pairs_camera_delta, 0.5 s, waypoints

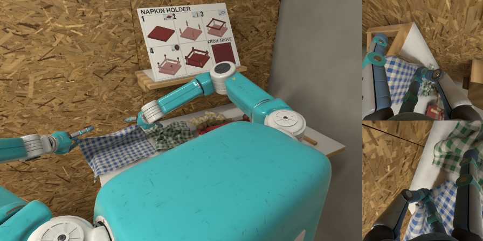R -171 12 1023, -32 20 92, -10 97 -24, 0, tips 0 2 121, 83 0 119, 0 7 128, -75 0 122. L -414 78 891, 21 -2 98, -56 -82 10, 0, tips 0 0 123, 76 0 122, 0 -5 127, -83 0 119. Base. Camera 603, -4 -87 -49

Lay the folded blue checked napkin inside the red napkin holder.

R: position x=+31 y=+56 z=-25 rotation rx=-16.7 ry=+5.7 rz=-2.7 thumb thumb_x=+0 thumb_y=+31 thumb_z=-34 index index_x=+2 index_y=+0 index_z=-2 middle middle_x=+0 middle_y=-57 middle_z=-74 ring ring_x=+0 ring_y=+0 ring_z=+0 | L: position x=+37 y=+71 z=-29 rotation rx=-4.5 ry=+10.6 rz=-5.2 thumb thumb_x=+0 thumb_y=-35 thumb_z=-39 index index_x=+0 index_y=+0 index_z=+0 middle middle_x=+0 middle_y=+52 middle_z=-72 ring ring_x=-2 ring_y=+0 ring_z=-1 | base forward=+0 left=+0 turn_left=+0.0
